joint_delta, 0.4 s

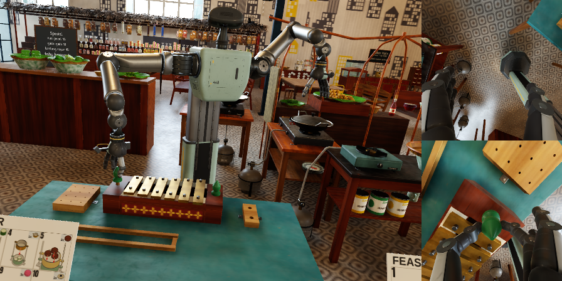R joints 92 96 -119 101 -64 -6 -102, 308 -584 950, -1 -1 -100, -96 -27 1, 28, tips 0 -24 144, 23 79 145, 0 22 146, -23 78 145. L joints 20 134 -11 127 -74 40 -150, 314 462 1305, 0 0 -100, 0 -100 0, 126, tips 0 76 145, 23 -74 147, 0 -74 147, -23 -74 147. Torso joints 892. Base. Camera 1542 -759 1517, -85 43 -31, 42 90 9

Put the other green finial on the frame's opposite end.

R497499497499506500500485t500529487i500501500m500457475r500500500 B500500500
